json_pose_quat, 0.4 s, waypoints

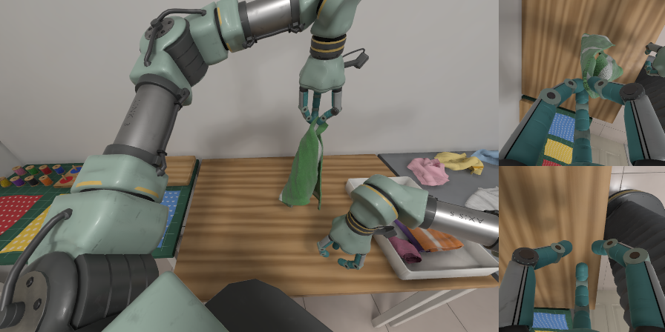R 435 12 929, 1 7 -100, -99 -15 -2, 30, tips 0 -23 147, 20 12 147, -20 11 147. L 553 187 1234, 24 4 -97, -11 -99 -7, 2, tips 0 17 147, 5 -1 149, -5 -2 149. Base. Head 37 39. Camera 101 48 1440, 61 47 -63, 60 -80 -1
{"right": {"position": [0.435, 0.012, 0.929], "rotation": [0.029, -0.757, 0.652, 0.021], "gripper": 0.030, "thumb": [0.000, -0.023, 0.147], "index": [0.020, 0.012, 0.147], "middle": [-0.020, 0.011, 0.147]}, "left": {"position": [0.553, 0.187, 1.234], "rotation": [0.027, -0.991, 0.057, -0.118], "gripper": 0.002, "thumb": [0.000, 0.017, 0.147], "index": [0.005, -0.001, 0.149], "middle": [-0.005, -0.002, 0.149]}, "base": [0.000, 0.000, 0.000], "head": [0.650, 0.682]}

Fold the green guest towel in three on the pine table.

{"right": {"position": [0.433, 0.015, 0.930], "rotation": [0.029, -0.757, 0.652, 0.018], "middle": [-0.020, 0.012, 0.147]}, "left": {"position": [0.550, 0.192, 1.235], "rotation": [0.024, -0.991, 0.057, -0.120], "gripper": 0.019, "thumb": [0.000, -0.001, 0.138], "index": [-0.022, 0.013, 0.128], "middle": [0.022, 0.013, 0.128]}, "base": [-0.001, 0.001, 0.000], "head": [0.649, 0.682]}
